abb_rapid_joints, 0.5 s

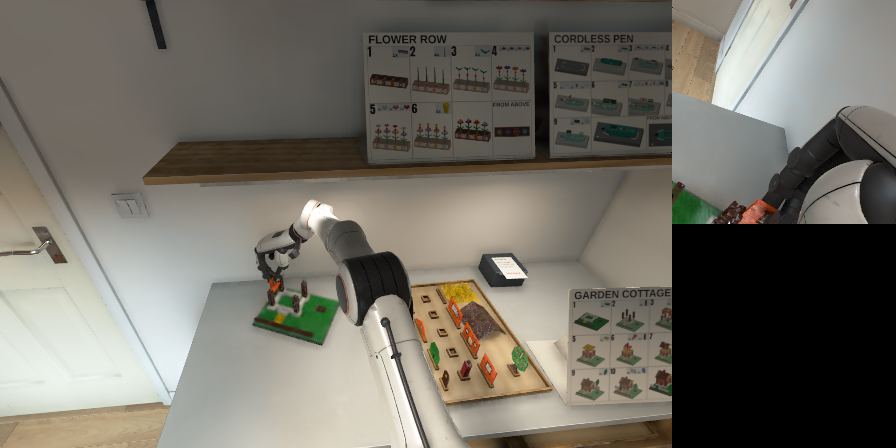R joints -11 58 53 27 61 -93, 809 286 125, 2 7 -100, 41 91 7, 0, tips 21 57 176, 33 75 178, 10 76 178, -14 61 79, -31 59 72. Torso joints 536. Base. Camera 32 150 823, 84 -7 -54, -9 -100 0
MoveAbsJ [-11.0,57.5,53.0,27.0,60.5,-92.9], vmax, fine, tool0;
g_MoveTo 0.0;
Set_thumb [21.4,57.5,176.3];
Set_index [33.3,75.1,178.1];
Set_middle [9.6,76.1,177.5];
Set_ring [-14.3,60.5,79.4];
Set_little [-31.1,59.3,72.4];
Set_torso [536.3];
Set_base [0.0,0.0,0.0];

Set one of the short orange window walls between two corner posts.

MoveAbsJ [-11.0,58.2,53.5,28.1,59.4,-93.7], vmax, fine, tool0;
g_MoveTo 0.3;
Set_thumb [25.1,85.6,165.2];
Set_index [29.6,59.3,171.2];
Set_middle [7.4,63.2,171.2];
Set_ring [-14.7,60.6,79.1];
Set_little [-30.5,59.2,72.5];
Set_base [0.0,-0.1,0.0];
